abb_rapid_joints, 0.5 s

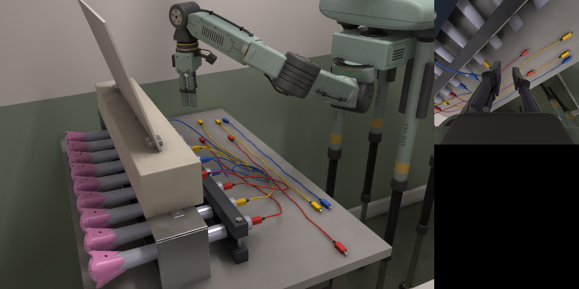R joints -19 112 72 86 -112 -108 -22, 673 -239 182, 0 0 -100, -79 -62 0, 23. Torso joints 592. Base. Camera 1235 771 600, -48 -75 -45, -83 56 -4
MoveAbsJ [-19.1,111.8,72.0,86.4,-111.5,-108.2,-22.3], vmax, fine, tool0;
g_MoveTo 23.1;
Set_torso [592.2];
Set_base [0.0,0.0,0.0];

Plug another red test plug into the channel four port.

MoveAbsJ [-17.7,107.7,72.0,96.3,-110.0,-105.2,-11.8], vmax, fine, tool0;
Set_torso [593.4];
